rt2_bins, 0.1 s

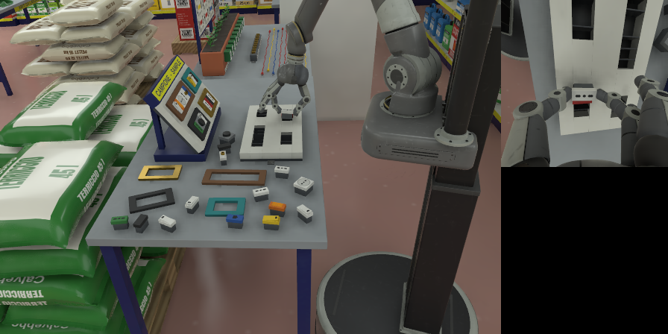R 474 -195 78, 13 15 -98, 96 23 16, 39, tips 0 -33 175, 30 96 176, 0 29 177, -30 96 176. Base. Camera 57 1186 773, 33 -77 -55, -94 -35 -7

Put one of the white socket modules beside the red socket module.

0 128 126 126 128 128 129 215 128 128 128 128 128 128 128 128 128 128 128 128 128 128 128
